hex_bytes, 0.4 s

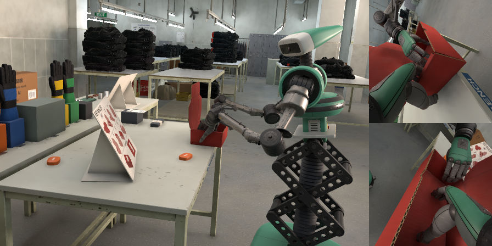R 178 511 2022, -11 99 2, -34 -2 -94, 96, tips 16 -11 122, 21 106 124, 4 107 125, -13 107 122, -28 104 102. L 117 488 1872, -45 87 18, -22 9 -97, 30, tips 15 -24 124, 21 -69 125, 4 -70 125, -12 -70 121, -27 -72 109. Base. Camera 1305, 1 21 98, 100 -5 0

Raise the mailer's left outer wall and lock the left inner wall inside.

80080080080080080014B80C7FB80080080080080C7F38068008008008008008007657C981C7084F2842AF9800800800800800800800800800800800800800800800800800800
